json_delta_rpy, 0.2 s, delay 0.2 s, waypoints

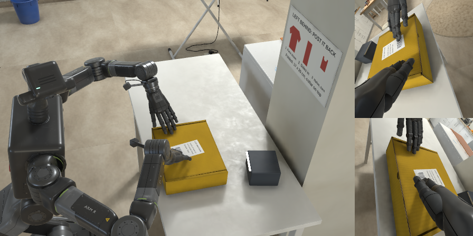R 460 -126 74, -7 -8 -99, 67 73 -10, 28, tips 56 104 74, 27 143 96, 13 151 104, -17 142 101, -40 122 85. L 480 173 72, -3 11 -99, -33 94 12, 30, tips 56 -104 75, 27 -144 97, 4 -154 101, -18 -145 98, -40 -123 86. Base. Camera 256 -1066 1187, 19 73 -66, 97 -25 0

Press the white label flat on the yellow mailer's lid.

{"right": {"position": {"x": 26.7, "y": 2.0, "z": -5.4}, "rotation": {"roll": -1.2, "pitch": 1.5, "yaw": 0.0}, "grip": 0.28, "thumb": {"thumb_x": 0.0, "thumb_y": 0.0, "thumb_z": -0.1}, "index": {"index_x": -0.1, "index_y": 0.0, "index_z": 0.7}, "middle": {"middle_x": -9.8, "middle_y": -1.7, "middle_z": 2.8}, "ring": {"ring_x": -0.6, "ring_y": 3.3, "ring_z": -5.4}, "little": {"little_x": 0.3, "little_y": 0.0, "little_z": 0.3}}, "left": {"position": {"x": 0.4, "y": 1.7, "z": -3.5}, "rotation": {"roll": 1.3, "pitch": 0.8, "yaw": 0.2}, "grip": 0.15, "thumb": {"thumb_x": -0.8, "thumb_y": 0.4, "thumb_z": 0.8}, "index": {"index_x": -0.2, "index_y": 0.5, "index_z": 0.3}, "middle": {"middle_x": -1.0, "middle_y": 8.4, "middle_z": 9.2}, "ring": {"ring_x": 0.1, "ring_y": 0.2, "ring_z": 0.3}, "little": {"little_x": 0.2, "little_y": 0.8, "little_z": 0.4}}, "base": {"forward": -0.2, "left": 0.0, "turn_left": 0.0}}
